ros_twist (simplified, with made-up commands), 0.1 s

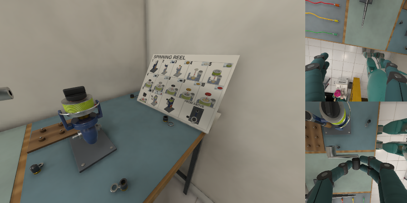R 386 26 225, -3 1 -100, -100 0 3, 14, tips 0 -16 145, 12 16 146, -12 15 146. L 288 342 340, 1 0 -100, 10 -100 0, 126, tips 0 75 145, 12 -74 147, -12 -74 147. Base. Head -46 26. Camera 170 -67 274, 63 -65 -43, -72 -70 0

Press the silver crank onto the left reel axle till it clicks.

right_twist: {linear: {x: 0.000, y: 0.000, z: 0.000}, angular: {x: 0.00, y: 0.00, z: 0.00}}
right_gripper: {position: 0.000}
right_thumb: {thumb_x: 0.000, thumb_y: 0.000, thumb_z: 0.000}
right_index: {index_x: 0.000, index_y: 0.000, index_z: 0.000}
right_middle: {middle_x: 0.000, middle_y: 0.000, middle_z: 0.000}
left_twist: {linear: {x: 0.000, y: 0.000, z: 0.000}, angular: {x: 0.00, y: 0.00, z: 0.00}}
left_gripper: {position: 0.126}
left_thumb: {thumb_x: 0.000, thumb_y: 0.000, thumb_z: 0.000}
left_index: {index_x: 0.000, index_y: 0.000, index_z: 0.000}
left_middle: {middle_x: 0.000, middle_y: 0.000, middle_z: 0.000}
cmd_vel: {linear: {x: -0.034, y: 0.002}, angular: {z: -0.10}}
head: {pan: 0.00, tilt: 0.00}
